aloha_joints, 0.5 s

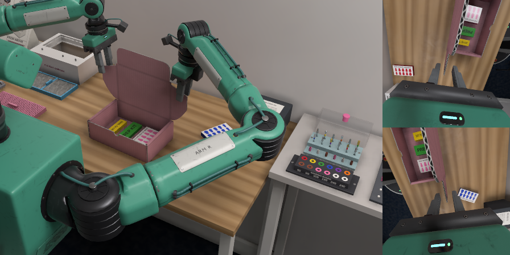R joints 98 36 -82 91 101 -96 -30, 623 -150 186, 1 14 -99, 100 -4 0, 30. L joints 101 34 -87 89 104 -93 -36, 633 142 186, 0 -14 -99, -100 4 -1, 30. Torso joints 500. Base. Camera -449 -711 993, 71 35 -61, 47 -88 4
[1.770, 0.601, -1.512, 1.548, 1.808, -1.625, -0.634, 0.28, 1.715, 0.627, -1.428, 1.597, 1.761, -1.673, -0.526, 0.27, 0.500, 0.000, 0.000, 0.000]

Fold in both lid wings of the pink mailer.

[1.762, 0.603, -1.513, 1.555, 1.802, -1.619, -0.622, 0.00, 1.709, 0.630, -1.429, 1.605, 1.757, -1.667, -0.513, 0.00, 0.499, 0.000, 0.000, 0.000]
